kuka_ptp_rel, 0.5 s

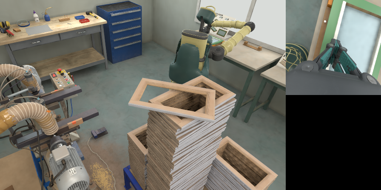R joints 114 24 76 110 102 56 18, 661 153 59, 17 38 -91, 92 -39 0, 0. Torso joints 406. Base. Camera -2038 -636 1153, 66 43 -62, 55 -84 0

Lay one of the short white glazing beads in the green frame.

PTP_REL {A1 1.27, A2 5.81, A3 2.76, A4 -0.47, A5 4.23, A6 4.49, A7 -6.94}
GRIP(30.0)
SET_base({forward 0.0, left 0.0, turn_left -0.05})
